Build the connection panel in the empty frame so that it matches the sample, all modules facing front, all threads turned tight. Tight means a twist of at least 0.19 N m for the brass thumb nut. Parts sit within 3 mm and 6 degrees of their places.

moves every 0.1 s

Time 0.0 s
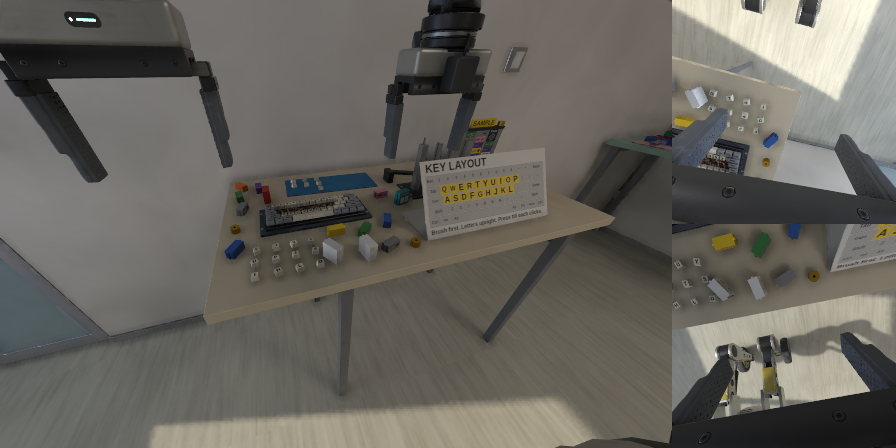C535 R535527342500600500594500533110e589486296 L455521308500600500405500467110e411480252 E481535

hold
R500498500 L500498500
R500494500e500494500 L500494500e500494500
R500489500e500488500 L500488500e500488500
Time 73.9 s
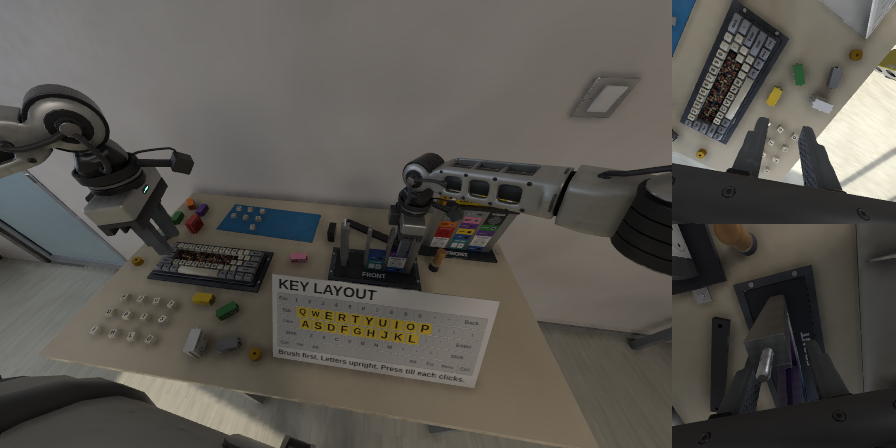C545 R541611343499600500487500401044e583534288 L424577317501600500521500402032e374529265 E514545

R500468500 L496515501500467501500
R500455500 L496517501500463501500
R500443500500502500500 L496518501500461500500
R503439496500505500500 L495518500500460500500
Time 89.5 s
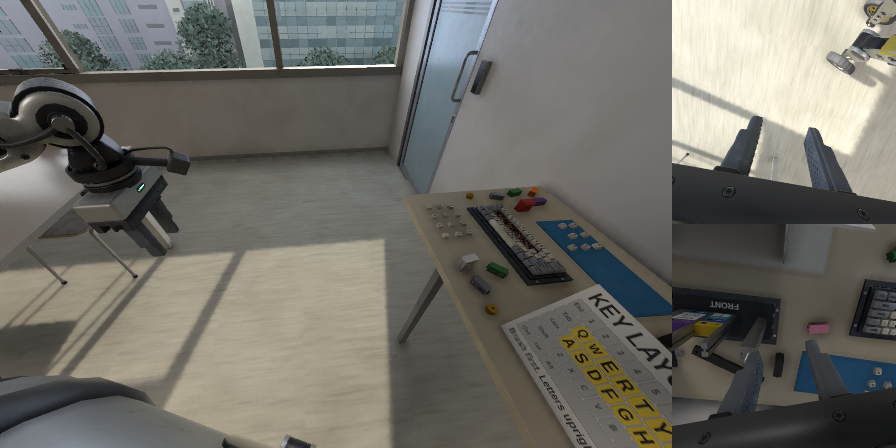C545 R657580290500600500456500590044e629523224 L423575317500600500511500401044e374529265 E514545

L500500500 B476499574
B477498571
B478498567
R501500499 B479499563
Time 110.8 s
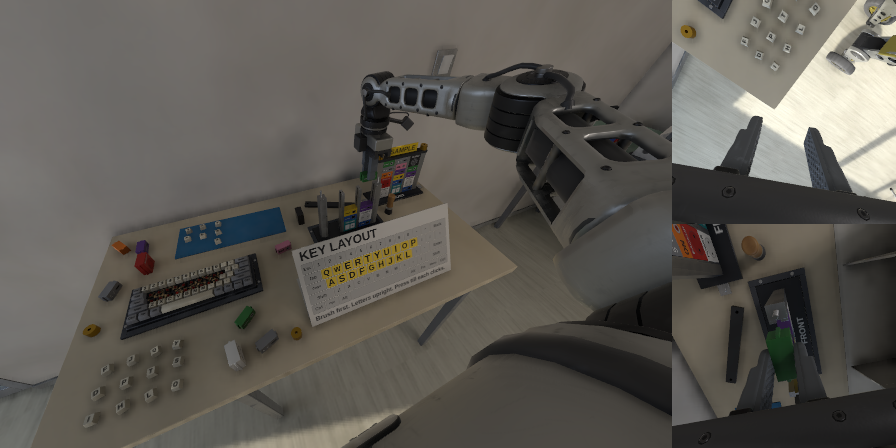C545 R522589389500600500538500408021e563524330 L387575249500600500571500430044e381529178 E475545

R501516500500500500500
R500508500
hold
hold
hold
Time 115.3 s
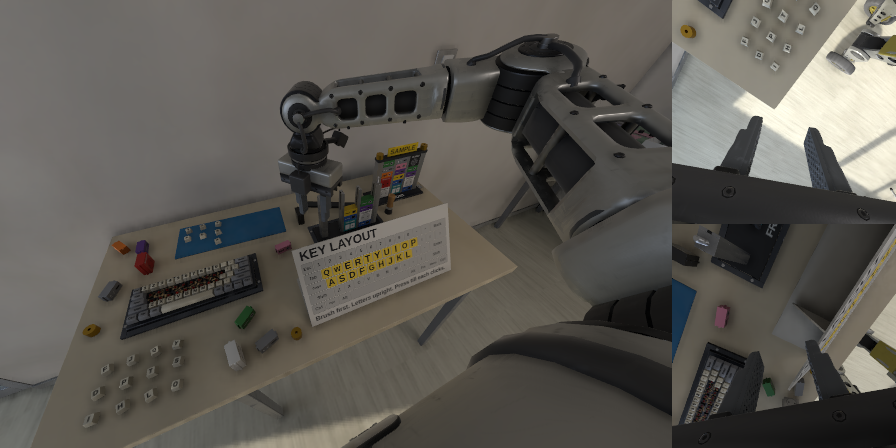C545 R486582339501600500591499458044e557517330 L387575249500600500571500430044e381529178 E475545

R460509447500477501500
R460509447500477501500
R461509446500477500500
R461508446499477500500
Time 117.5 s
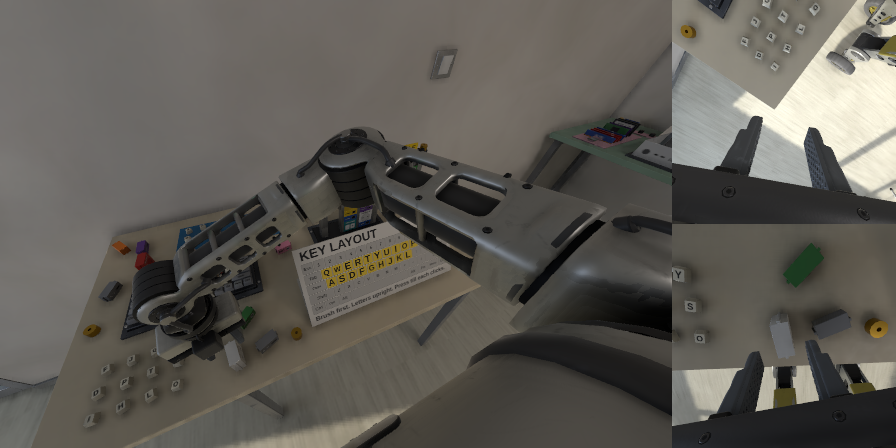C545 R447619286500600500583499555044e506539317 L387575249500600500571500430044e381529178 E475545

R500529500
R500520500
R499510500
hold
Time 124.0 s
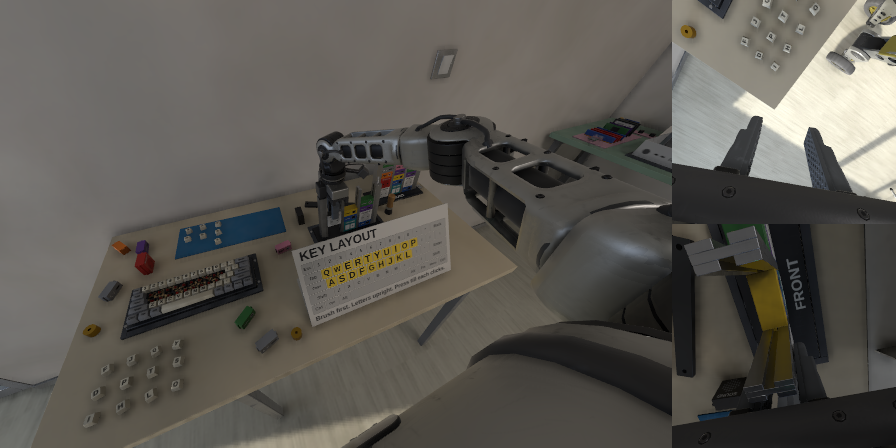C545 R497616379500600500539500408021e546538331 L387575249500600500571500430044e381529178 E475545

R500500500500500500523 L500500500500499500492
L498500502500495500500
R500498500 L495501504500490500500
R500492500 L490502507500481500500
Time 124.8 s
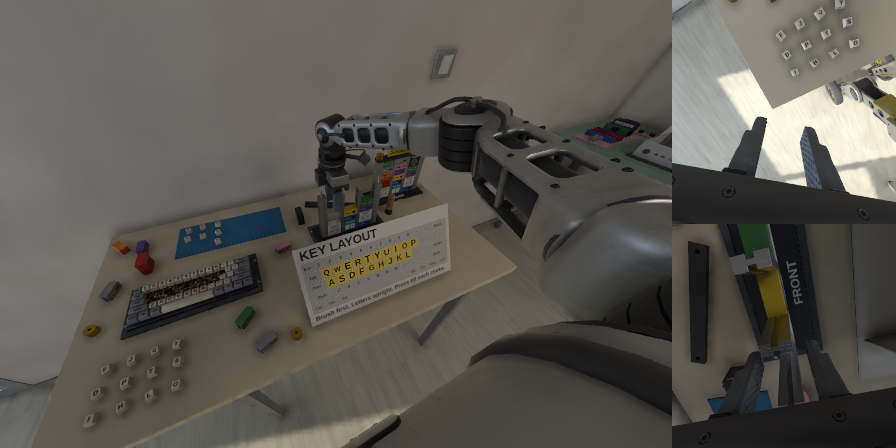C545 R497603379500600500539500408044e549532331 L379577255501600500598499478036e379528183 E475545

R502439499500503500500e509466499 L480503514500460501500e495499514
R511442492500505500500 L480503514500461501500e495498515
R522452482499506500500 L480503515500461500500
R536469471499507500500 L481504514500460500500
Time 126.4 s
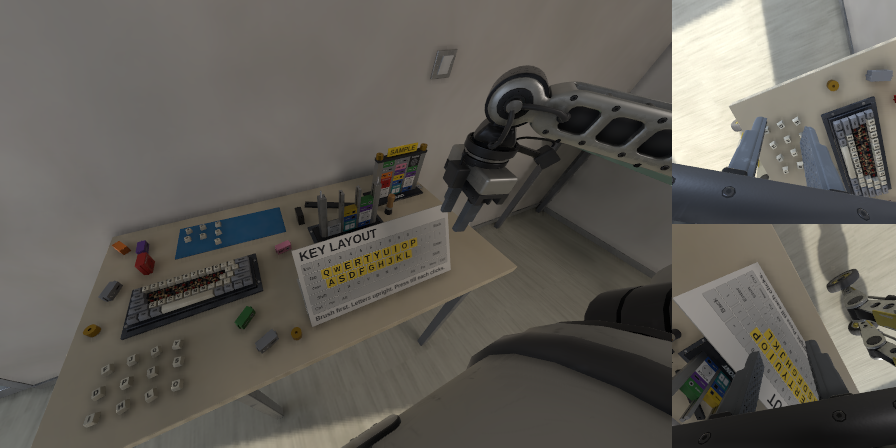C545 R558575331499600500509500400044e616529289 L356580271500600500521500598036e375527202 E475545

L499500500
R500500500
hold
hold
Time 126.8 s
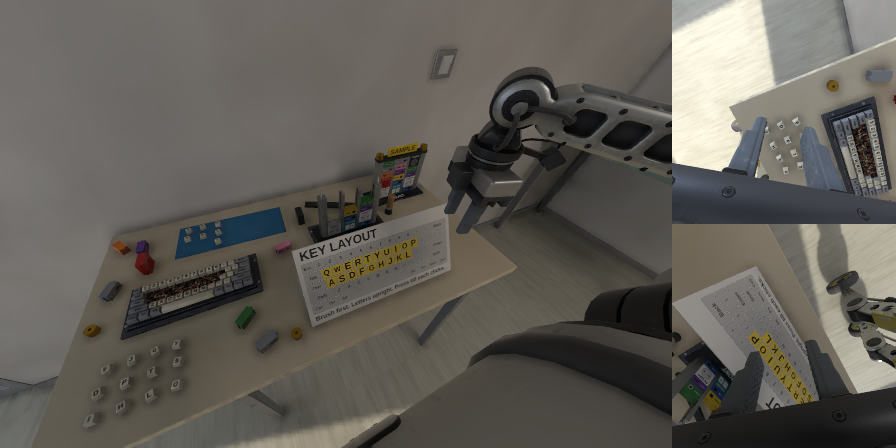C545 R558575330500600500508500400044e617530289 L356580271500600500522500598036e375527202 E475545

B499500504
B497500512
B494500521
L500500499 B492500530
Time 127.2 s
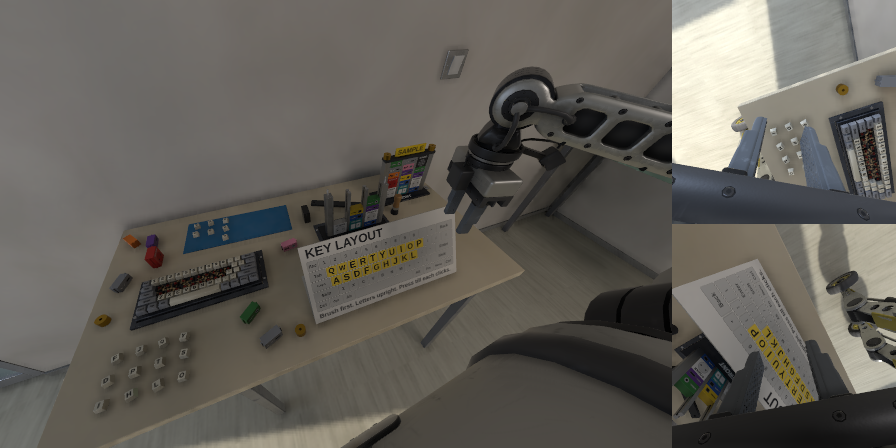C545 R558575330500600500508500400044e617530288 L356580271500600500522500598036e374526203 E475545

B490500538
R499500500 L500500499 B488499546
B485499553
L500500499 B484499559
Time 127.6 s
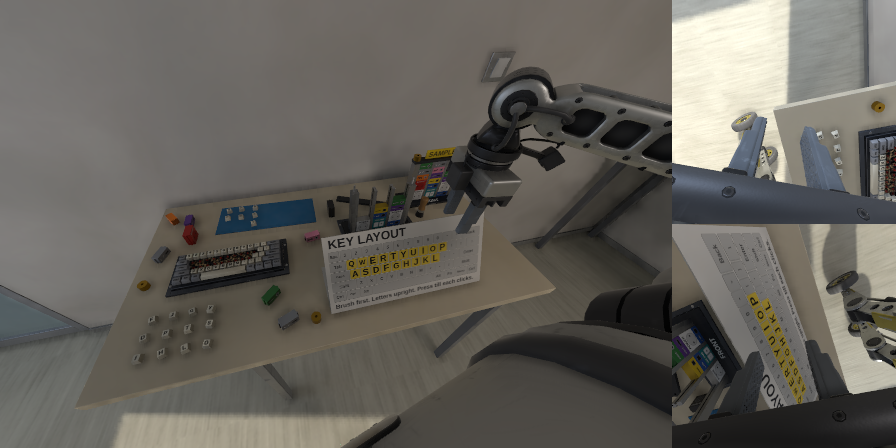C545 R558575330500600500508500400044e618529287 L356580271500600500522500598036e374526205 E475545

B483499565
L499500499 B482499570
R500500501 B480499574
B479499578
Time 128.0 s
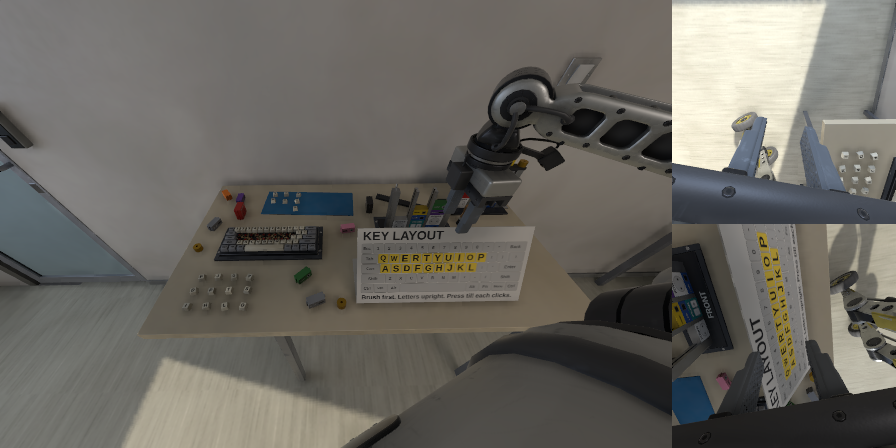C545 R558575331500600500508500400044e618529287 L356580271500600500522500598036e374527206 E475545

R500500500500499500500 B478498580
B478498582
R500500500 B478498583
B478498583
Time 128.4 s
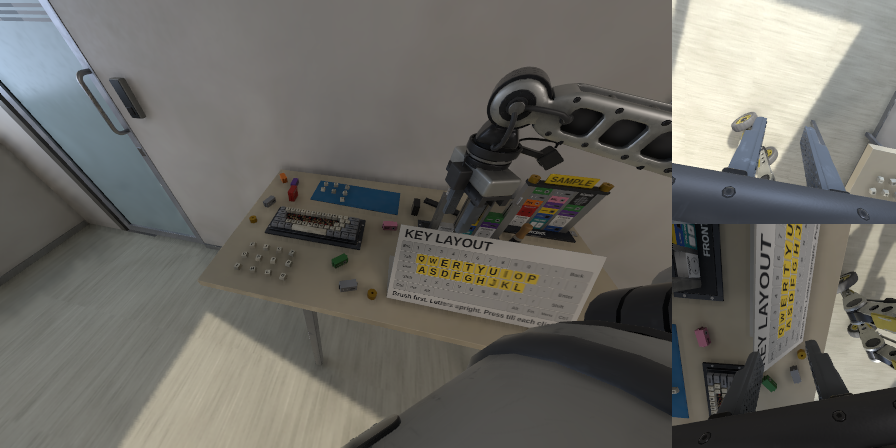C545 R558575331500600500509500400044e618529287 L356580271500600500522500598036e374527206 E475545

B479498581
B479499579
B480499576
B481499573
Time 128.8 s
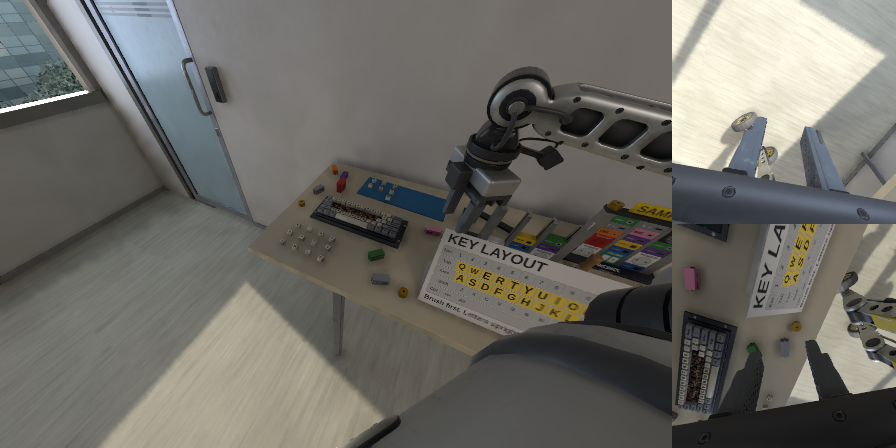C545 R558575331500600500509500400044e617529289 L356580271500600500522500598036e375527201 E475545

B482499568
B483499562
B485499555
R501500500 B487499549
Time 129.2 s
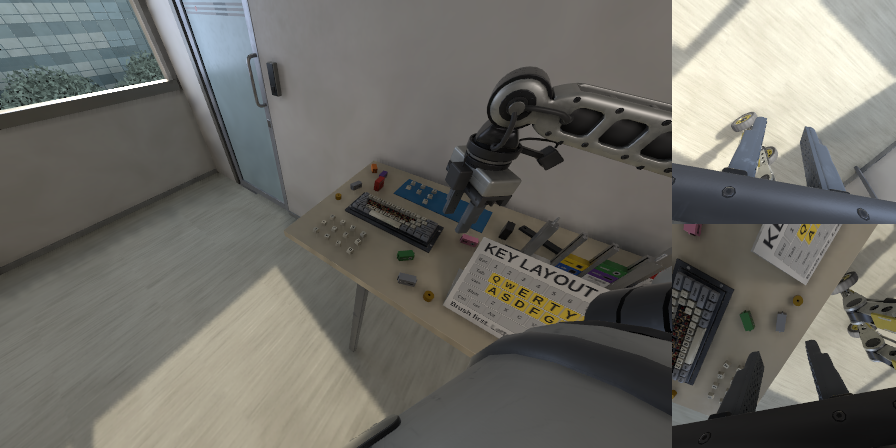C545 R558575331500600500509500400044e617529288 L356580271500600500522500598036e374527204 E475545

L501500501 B489499542
B491500534
L500500501 B494500525
R500500500500501500500 B496500517
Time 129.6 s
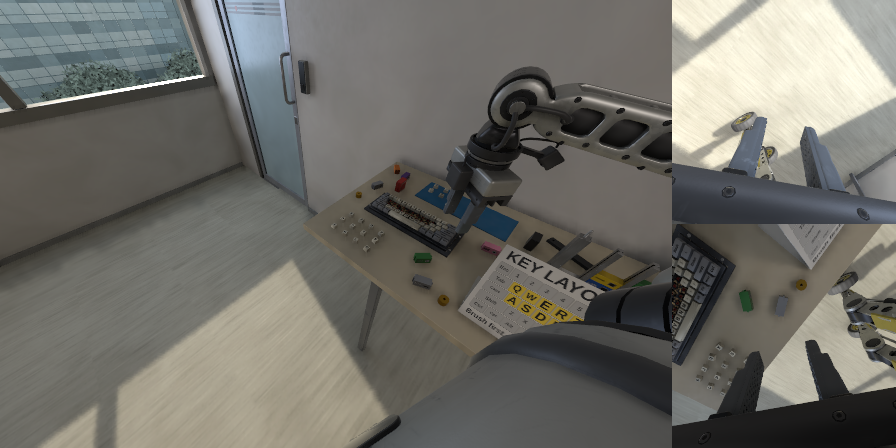C545 R558575331500600500509500400044e617529289 L356580271500600500522500598036e375527202 E475545

R501500500 L500500502 B498500508
B502500504
B510500506
L500501501 B520500513
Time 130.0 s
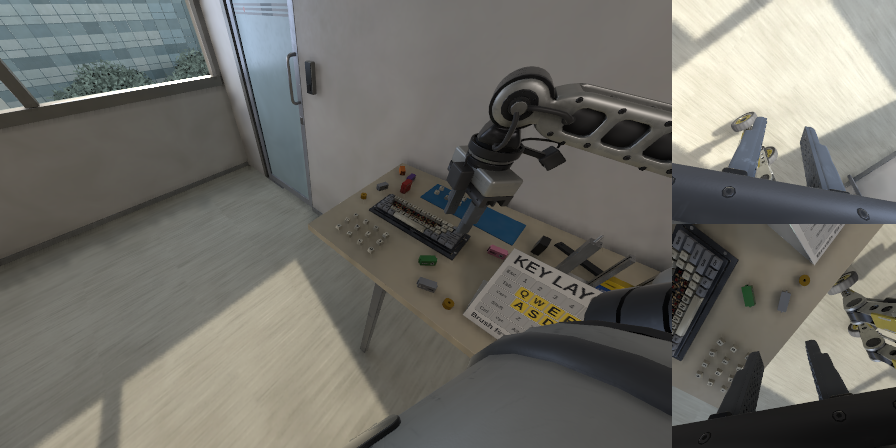C544 R558575331500600500508500400044e617530288 L356580271500600500522500598036e375527202 E475545

B529501520
L499501500 B538501526
B546501531
R499501501 B552502536
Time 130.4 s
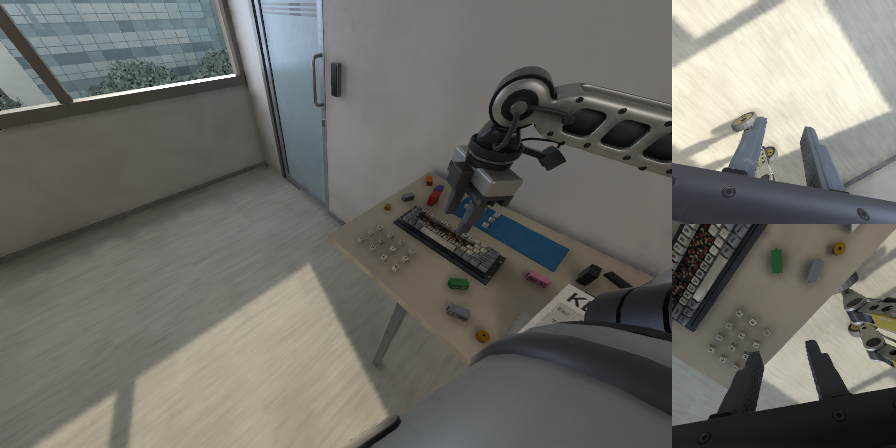C545 R558575330500600500508500400044e619529285 L356580271500600500522500598036e375527201 E475545

B558502540
L499501500 B563503544
B566503546
B568503547
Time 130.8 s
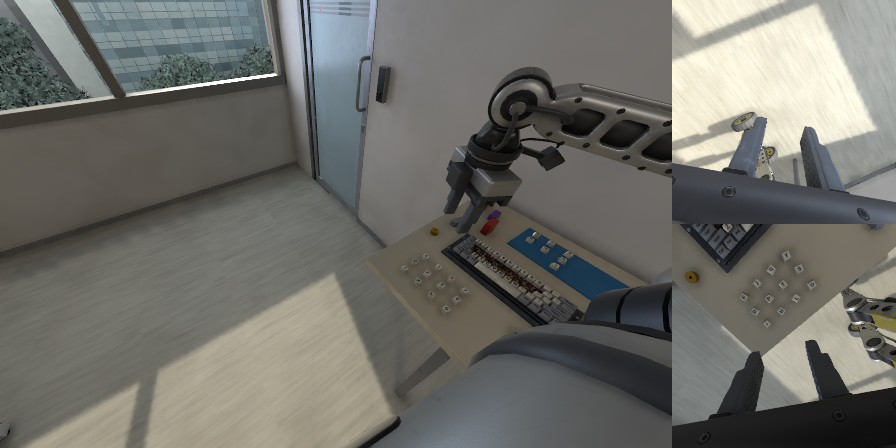C545 R558575330500600500508500400044e616529289 L356580271500600500522500598036e375527201 E475545

B570503548
B570503548
R499500500 B568503547
B564503545
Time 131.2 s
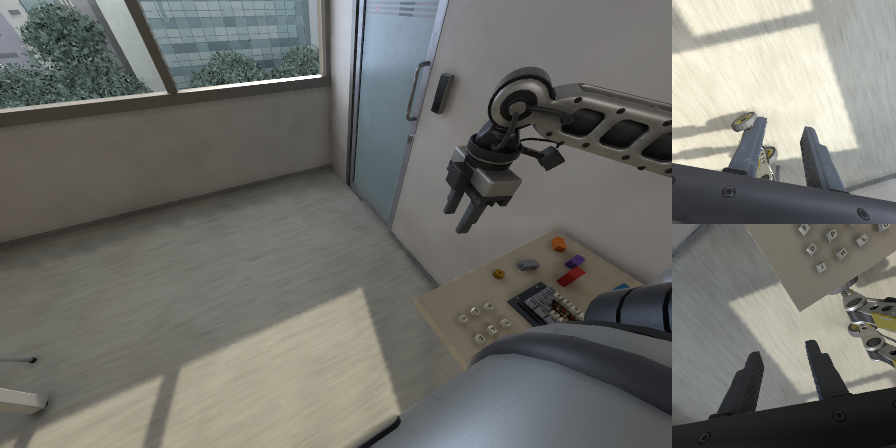C545 R558575330500600500508500400044e619529284 L356580271500600500522500598036e376527200 E475545

B560503542
B555502538
B550501534
B542501529
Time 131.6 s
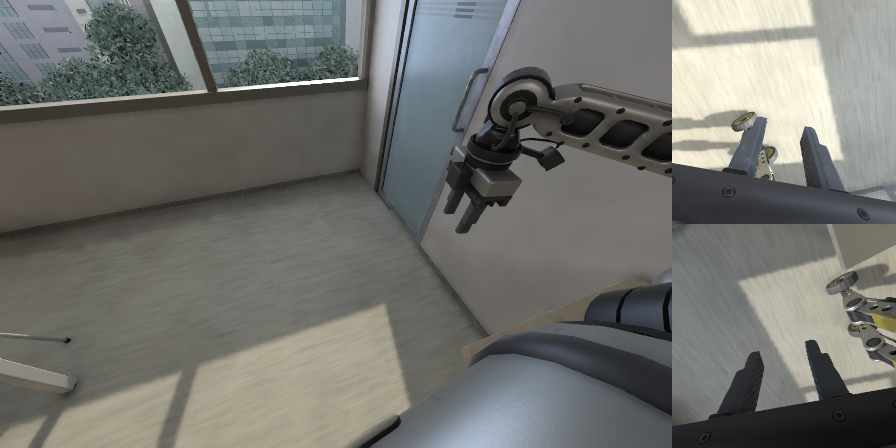C545 R558575330500600500508500400044e617529289 L356580271500600500522500598036e375527201 E475545

B534501524
B525501518
R502499498 L501499500 B516500511
B507500505
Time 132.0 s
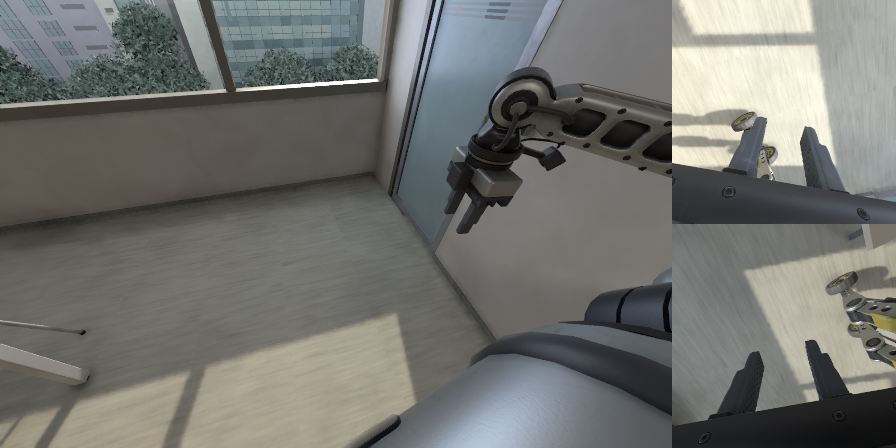C545 R559575330500600500508500400044e617529288 L356580271500600500522500598036e375526201 E475545

L501499500
hold
R499500500
hold
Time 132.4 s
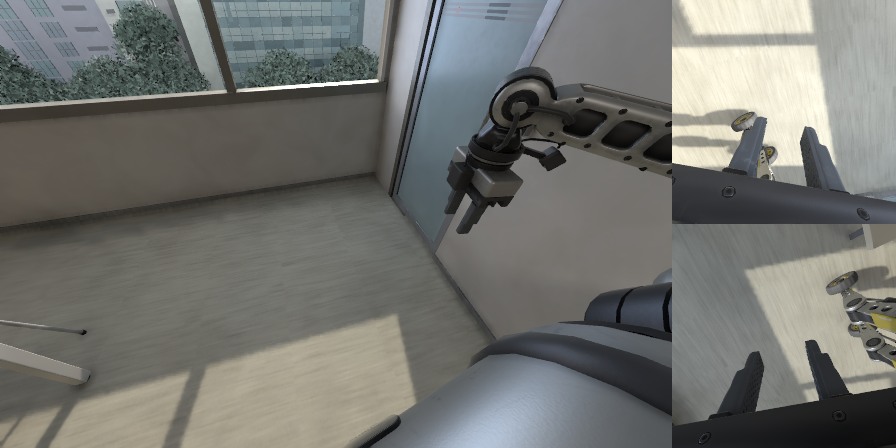C545 R558575330500600500508500400044e617530289 L356580271500600500522500598036e375527202 E475545

hold
hold
B500500499
B505500490
B515500474
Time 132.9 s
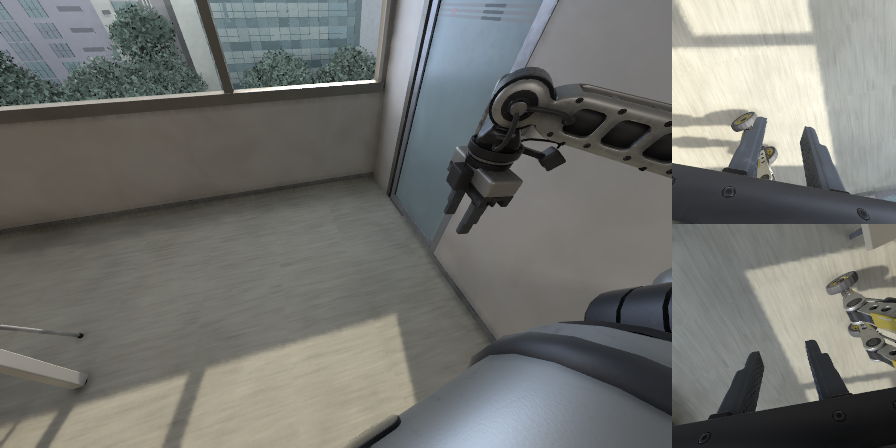C544 R558575330500600500508500400044e616530290 L356580272500600500522500598036e375527200 E475545

L500500502 B524499457
R500501502 L500501504 B529498447
B529499447
B524499457
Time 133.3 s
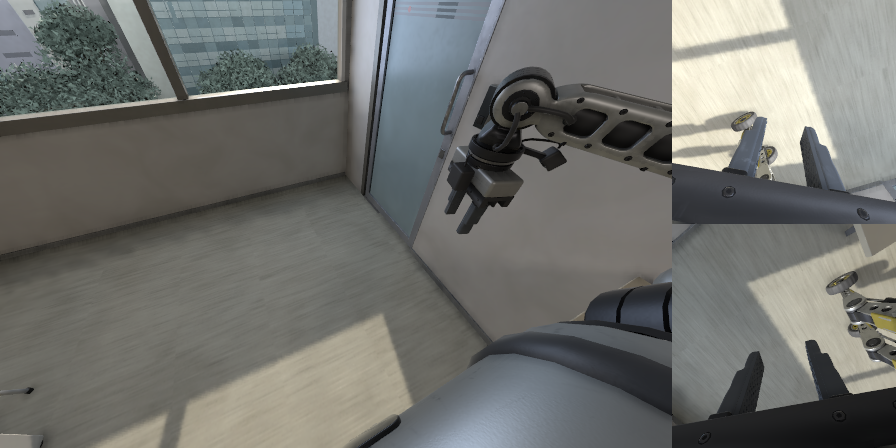C545 R558575330500600500508500400044e616530289 L356580272500600500522500598036e375526198 E475545

B514500475
hold
R500499499 L500499497 B499500497
B499500493
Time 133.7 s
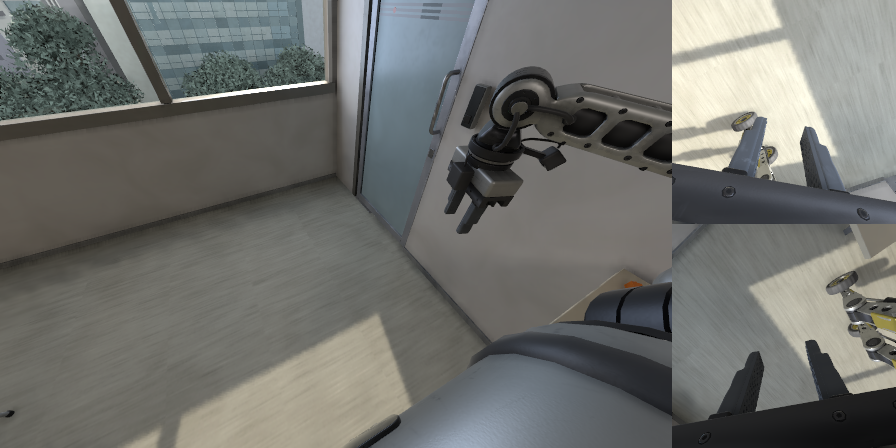C544 R558575330500600500508500400044e617530290 L356580272500600500522500598036e375527202 E475545

B502500487
R500501501 B504500482
B504500477
B504500472
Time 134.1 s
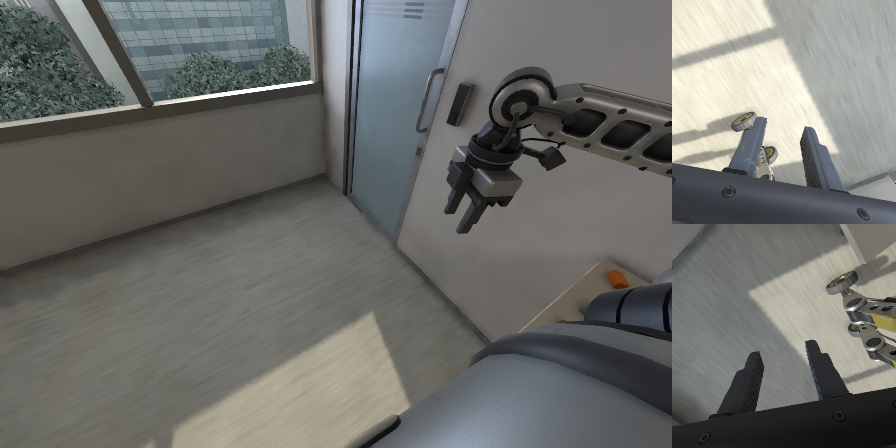C545 R558575330500600500508500400044e616529290 L356580272500600500522500598036e375527200 E475545

R501500499 L501500500 B505499467
B507499463
L500500501 B507500460
B508500456
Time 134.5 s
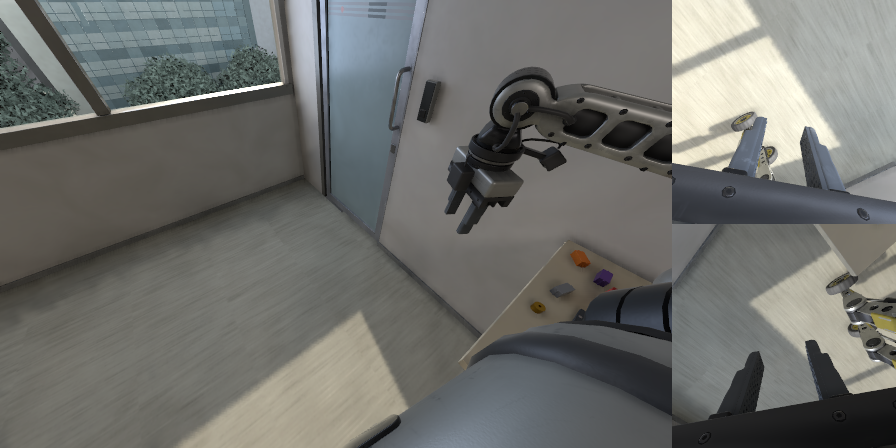C545 R559575330500600500508500400044e617530288 L356580272500600500522500598036e375527202 E475545

L500500500 B508500451
B509500447
B509500444
B510499440
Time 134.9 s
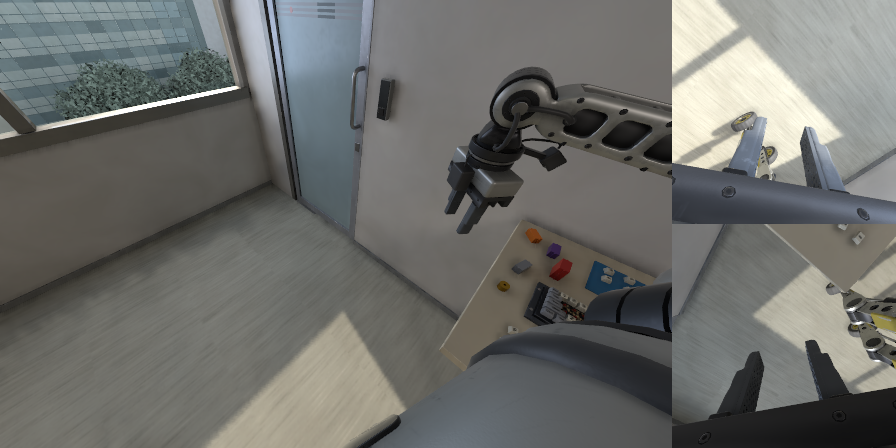C545 R559575330500600500508500400044e616530291 L356580272500600500522500598036e375527199 E475545

R501500500 L500500500 B510499437
B511499434
B512499431
B512499428
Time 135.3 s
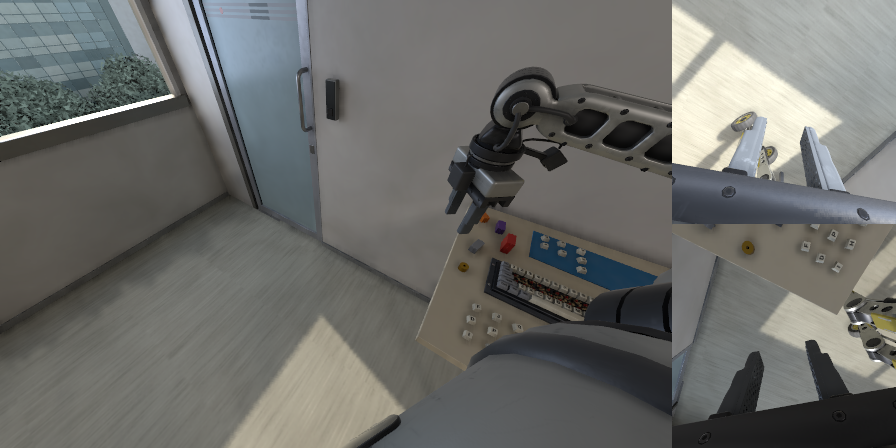C545 R559575330500600500508500400044e615530291 L356580272500600500522500598036e376527198 E475545

L500500501 B512499425
B513499422
B513499420
R500500500 B513499419
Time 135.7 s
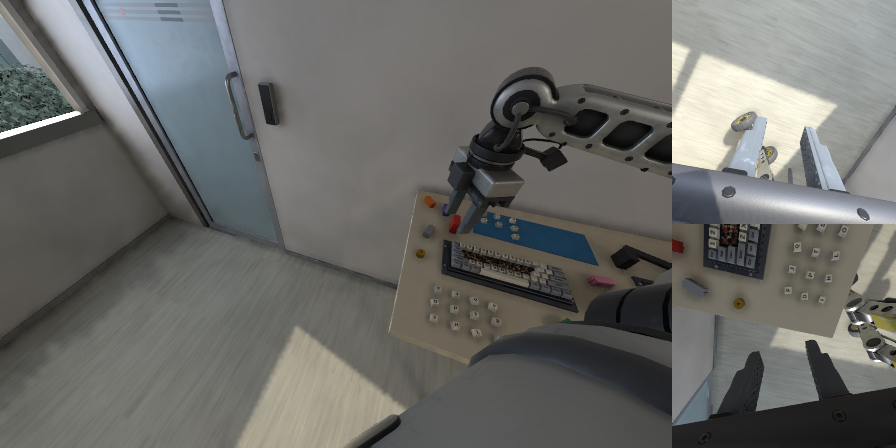C545 R559575330500600500508500400044e615530291 L356580272500600500522500598036e376526198 E475545

B514499418
B514499416
B514499415
B514499414
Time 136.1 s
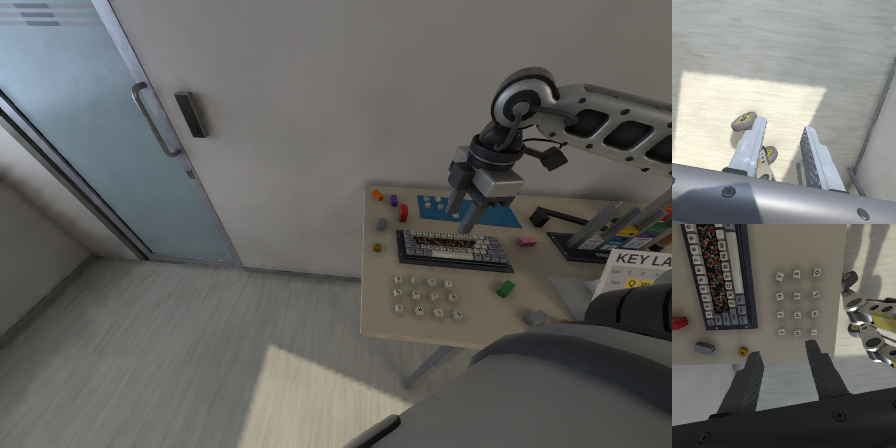C545 R559575330500600500508500400044e615530291 L356580272500600500522500598036e376527197 E475545

B515499413
B515499412
B514499412
B514499412
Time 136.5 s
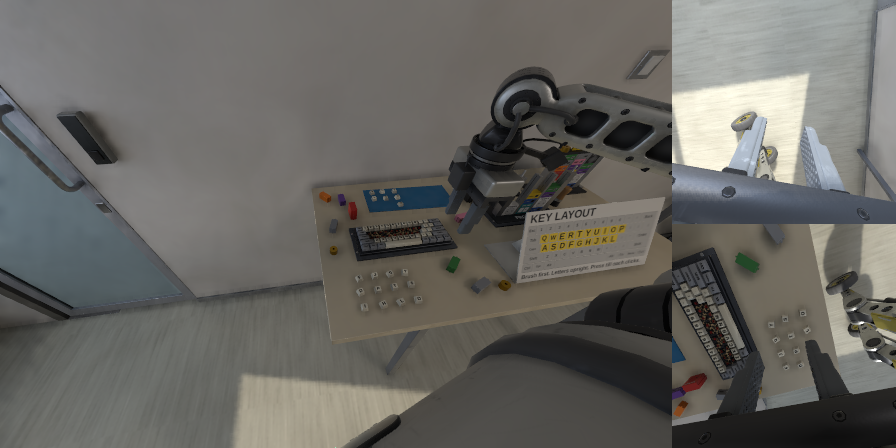C545 R559575330500600500508500400044e615530291 L356580272500600500522500598036e376526197 E475545

B514499413
B515499414
B515499415
B514499415
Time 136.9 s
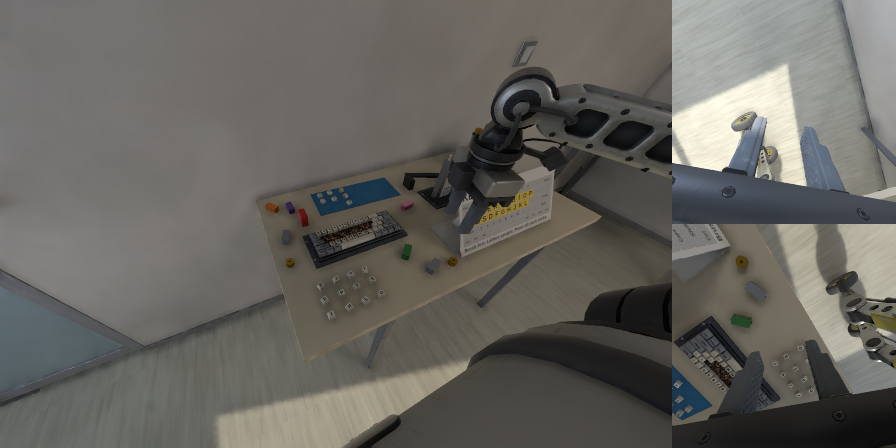C545 R559575330500600500508500400044e615530291 L356580272500600500522500598036e376526197 E475545

B513499416
B513499418
B514499420
B513499423
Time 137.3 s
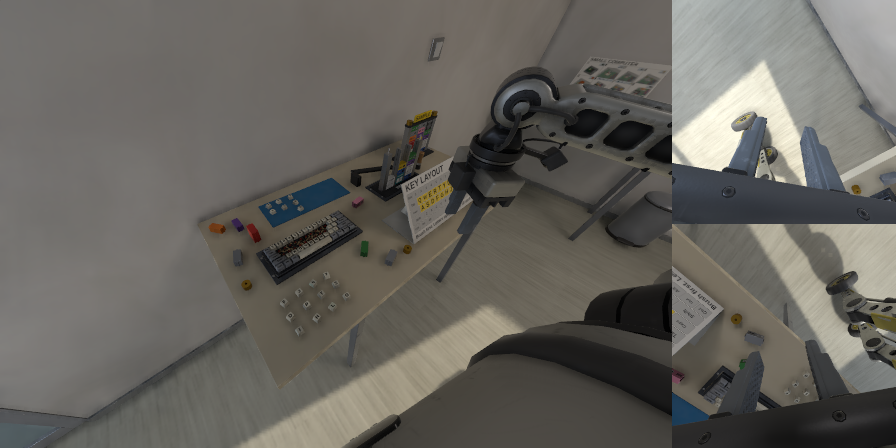C545 R559575330500600500508500400044e617530288 L356580272500600500522500598036e375527202 E475545

B513499425
B512499427
B512499429
B511499433
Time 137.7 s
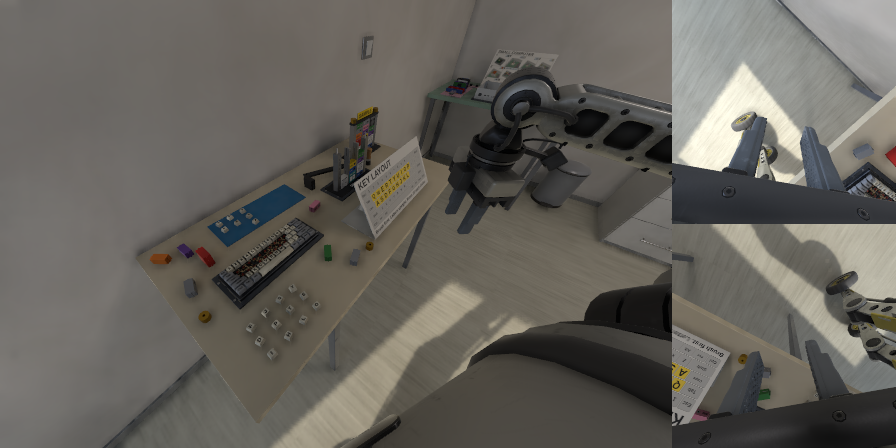C545 R559575330500600500508500400044e616530290 L356580272500600500522500598036e375527198 E475545

B510499436
B510500439
B510500442
R499500500 B509500446
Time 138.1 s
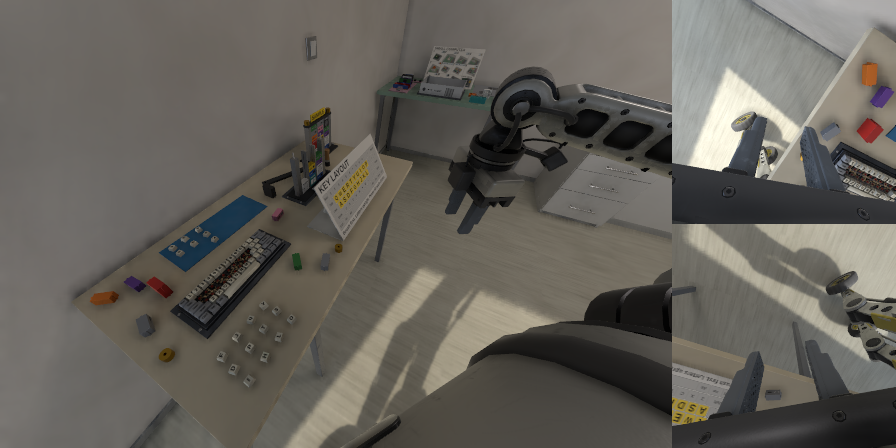C545 R559575330500600500508500400044e616530290 L356580272500600500522500598036e375527199 E475545

B508499450
B507499455
L500500499 B507500459
B507500462
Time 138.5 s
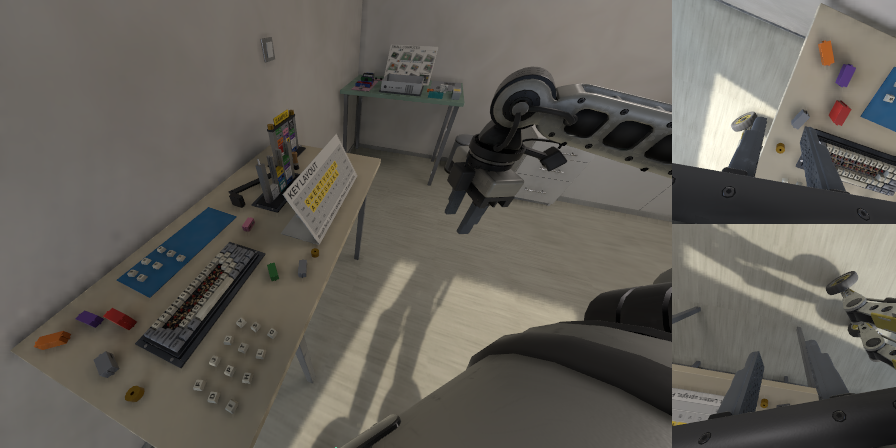C545 R559575330500600500508500400044e616530290 L356580272500600500522500598036e375527200 E475545

R499500500 B506500466
B505500471
B504500476
L500500499 B503500481
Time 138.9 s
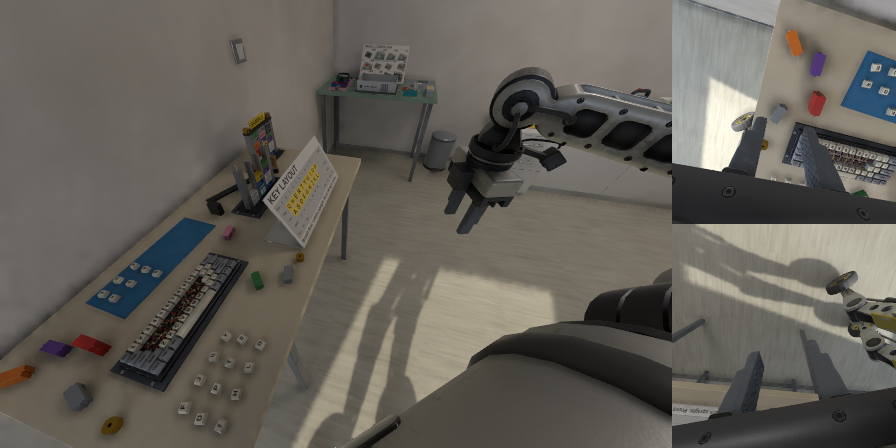C545 R558575330500600500508500400044e617530289 L356580272500600500522500598036e375527202 E475545

B502500485
R499500500 L499500499 B502500489
L499500499 B501500494
hold
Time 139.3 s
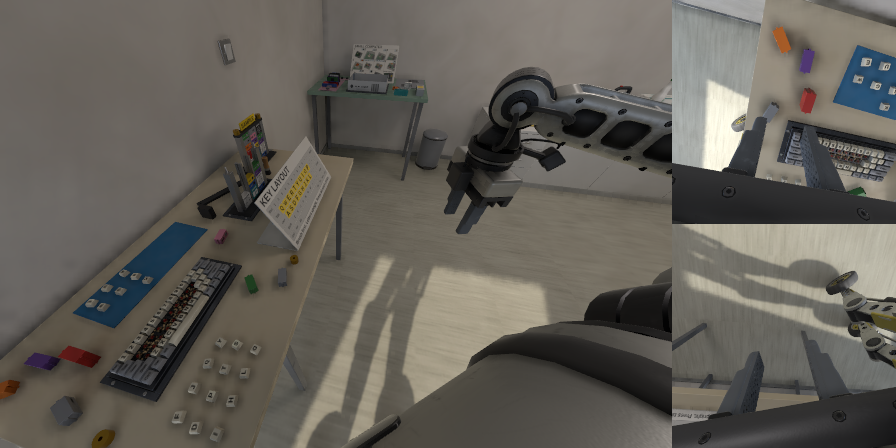C545 R558575330500600500508500400044e617529289 L356580271500600500522500598036e375527202 E475545

hold
hold
hold
E501500
E516500
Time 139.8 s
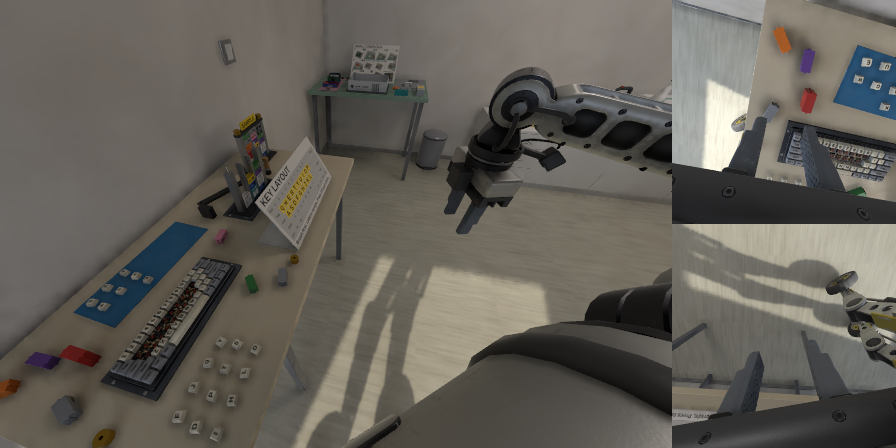C545 R559575330500600500508500400044e617529288 L356580272500600500522500598036e375527202 E475545

E544500
E578500
E607500
E622500
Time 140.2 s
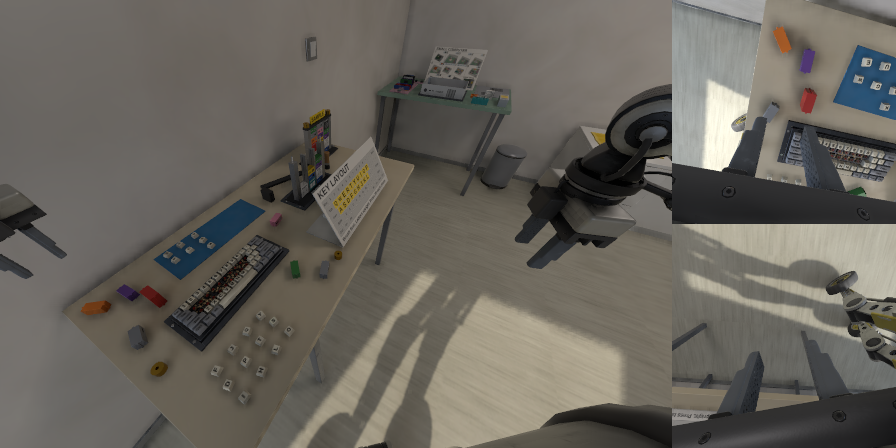C545 R588575305500600500475500403044e629529247 L377580317500600500553500585036e372527245 E494545

E620500
E600500
E566500
hold
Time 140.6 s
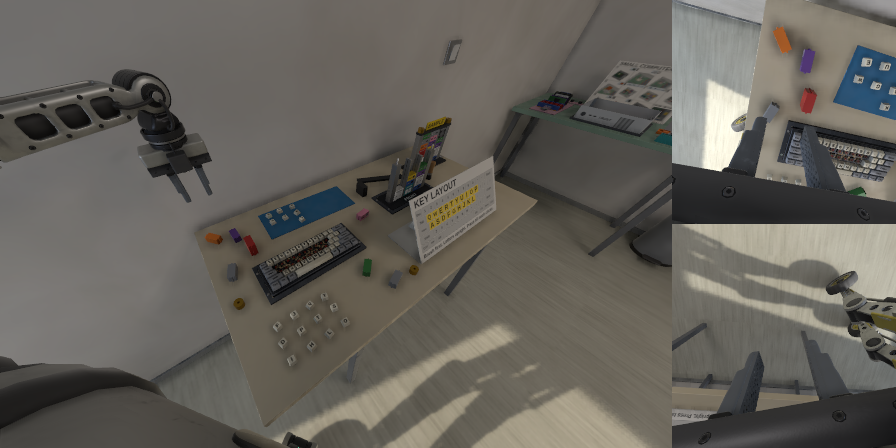C545 R610575265500600500439500421044e625529195 L421580358500600500582500557036e388527294 E518545

hold
hold
hold
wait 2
L500507503
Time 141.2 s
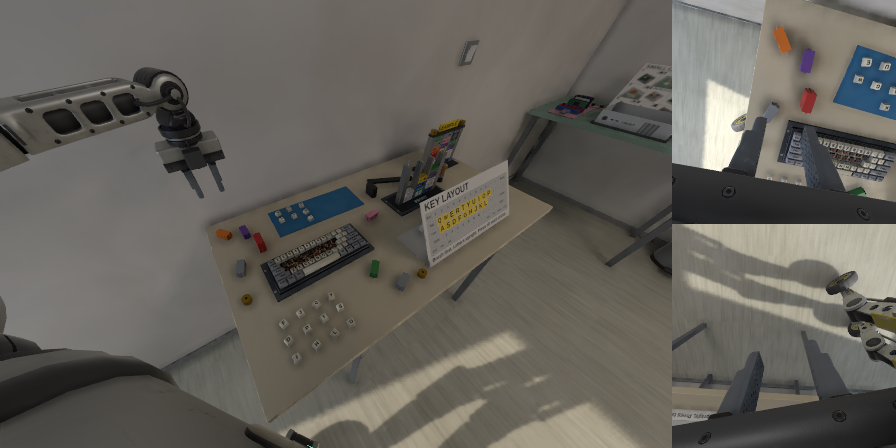C545 R611575262500600500437500422044e624529191 L425580360500600500583500555036e390527297 E519545

L500515508500499500500
L500528514
L501539519500499500500
L501548524500498500500
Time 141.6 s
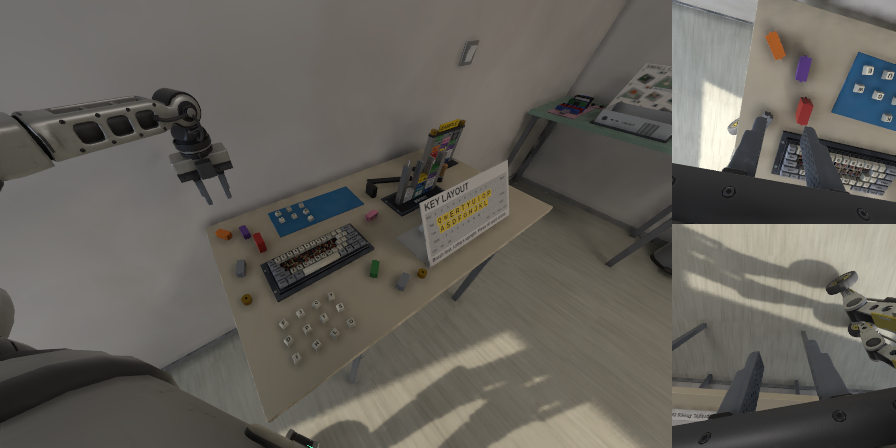C545 R611575262500600500437500422044e624529192 L425592366500600500583500556036e393529302 E519545

L501553526500497500500
L501551525501498500500
L501544520501499500500
L500532512501499500500
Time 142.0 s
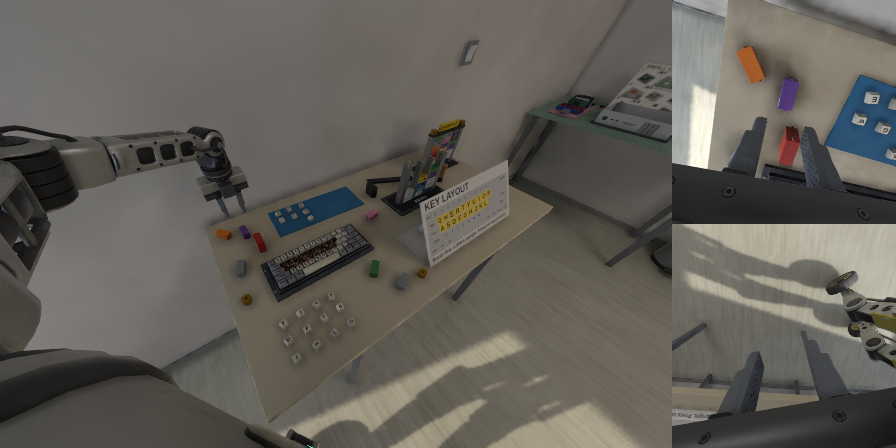C545 R611575262500600500437500422044e624529191 L425613376500600499581500559036e404537310 E519545

L500522506
L500511502
hold
hold
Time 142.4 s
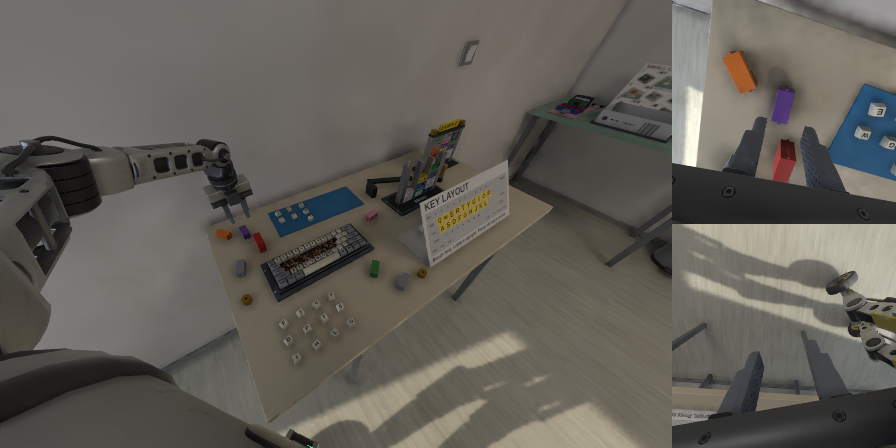C545 R611575262500600500437500423044e624529191 L425619377500600500581500559036e406540312 E519545

L500507499
L500517499
L500528498
L500533499
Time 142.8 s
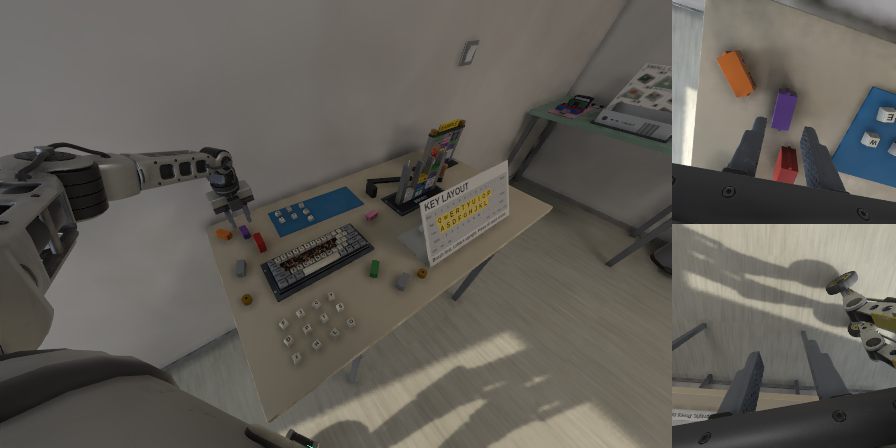C545 R611575262500600500437500423044e624529191 L425625377500600500581500559036e408543312 E519545

L500529499
L501520500
L500509500
L500503500
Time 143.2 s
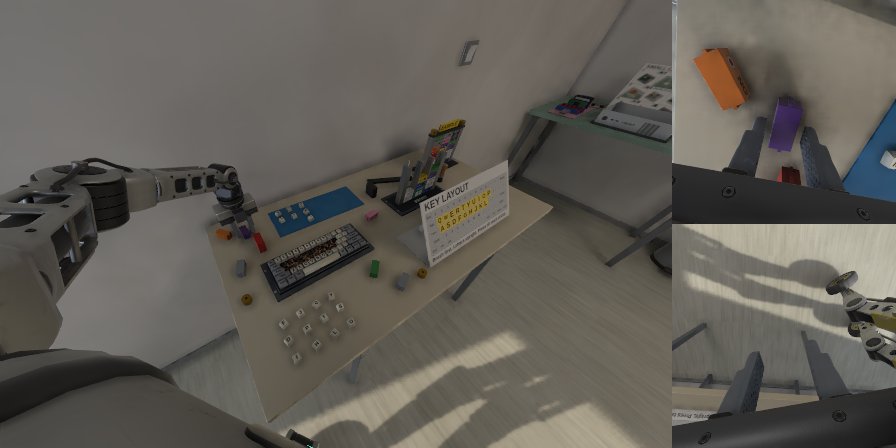C545 R611575262500600500437500422044e624529191 L425635377500600500581500559036e411548313 E519545

hold
hold
L500500500500501501464
hold
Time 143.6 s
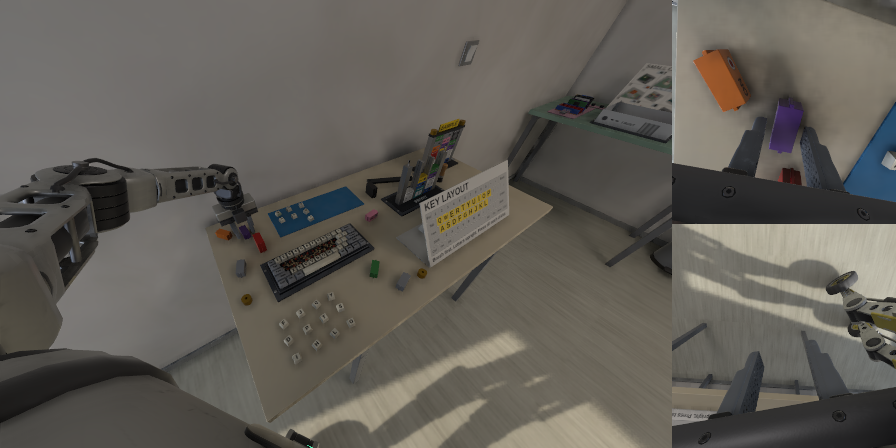C545 R611575262500600500437500422044e624529191 L425635377499600500581500558023e412548313 E519545

L500499500500500500500
hold
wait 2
L500499500
L500492500
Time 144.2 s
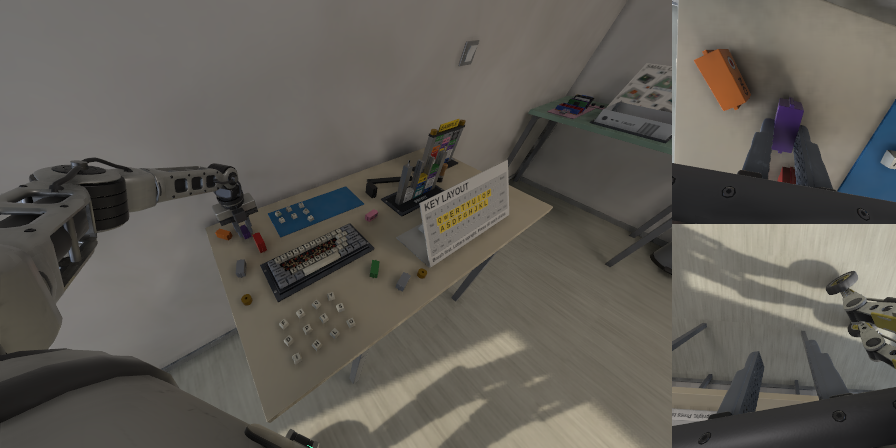C545 R611575262500600500437500422044e624529191 L425634376500600500581500559021e411548313 E519545

L500483500500502500500
L501469500500510500500
L505458499500519500500e487476498
L520455494500527500500
